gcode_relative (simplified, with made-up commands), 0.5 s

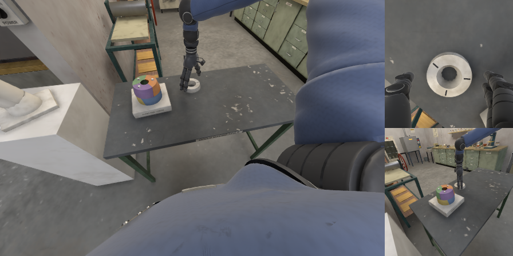R 804 -274 50, 0 0 -100, -59 81 -1, 152, tips 0 -92 177, 15 90 178, -15 91 178. Base. Camera 123 -30 578, 52 -19 -83, -34 -94 0

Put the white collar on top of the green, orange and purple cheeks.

G91 G1 X0.7 Y0.8 Z-31.7 A0.0 B0.0 C0.5 S125.8
M100 (thumb) 0.0 16.8 -0.3
M100 (index) 0.0 -20.3 -0.4
M100 (middle) 0.0 -19.5 -0.6
